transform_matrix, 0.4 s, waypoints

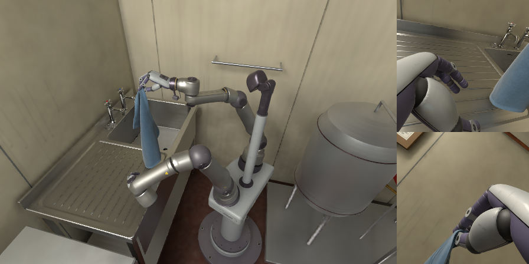R 495 270 1416, 72 39 -57, 50 27 82, 0, tips 16 43 138, 23 56 139, 5 55 138, -12 53 134. L 363 453 1020, 28 -71 -64, -93 -37 1, 59, tips 17 -13 137, 26 -89 138, 5 -89 138, -15 -90 134. Camera -304 881 1953, 46 -62 -64, -80 -60 1
right matrix: -0.475 0.500 0.725 0.495 0.880 0.267 0.392 0.270 0.002 0.824 -0.567 1.416; gripper: 0.000; thumb: 0.016 0.043 0.138; index: 0.023 0.056 0.139; middle: 0.005 0.055 0.138; ring: -0.012 0.053 0.134
left matrix: 0.245 -0.927 0.283 0.363 -0.593 -0.374 -0.713 0.453 0.767 0.007 -0.642 1.020; gripper: 0.059; thumb: 0.017 -0.013 0.137; index: 0.026 -0.089 0.138; middle: 0.005 -0.089 0.138; ring: -0.015 -0.090 0.134

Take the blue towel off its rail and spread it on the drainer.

right matrix: -0.499 0.483 0.720 0.487 0.867 0.274 0.417 0.267 0.004 0.832 -0.555 1.448; thumb: 0.020 0.076 0.123; index: 0.021 0.036 0.129; middle: 0.005 0.046 0.133; ring: -0.012 0.054 0.134
left matrix: 0.243 -0.928 0.282 0.363 -0.593 -0.372 -0.714 0.453 0.767 0.007 -0.641 1.020; gripper: 0.060
